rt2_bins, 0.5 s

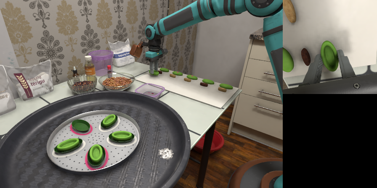R 816 -286 41, 0 0 -100, 15 99 0, 32. Camera 343 678 449, 45 -76 -46, -87 -50 -2

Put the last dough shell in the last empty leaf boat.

0 129 187 171 128 128 128 187
